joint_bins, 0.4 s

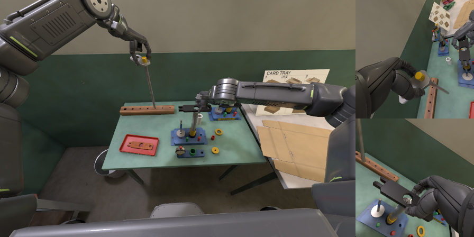R joints 97 50 -104 117 53 -58 85, 536 -128 282, 3 22 -97, 100 -2 2, 35, tips 13 15 104, 19 62 105, 6 62 105, -8 35 47, -18 35 43. L joints 107 33 -87 72 103 -69 -5, 624 111 470, -1 0 -100, -70 72 0, 35, tips 13 -14 105, 19 -61 105, 6 -61 105, -8 -36 47, -18 -35 43. Torso joints 782. Base. Head -3 50. Camera 133 -5 688, 64 -3 -77, -5 -100 0

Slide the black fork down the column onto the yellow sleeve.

127 128 128 128 127 129 128 64 128 128 128 128 128 128 128 128 128 128 128 128 128 128 128 128 128 128 128 128 128 128 63 128 128 128 128 128 128 128 128 128 128 128 128 128 128 128 128 128 128 128 128 128
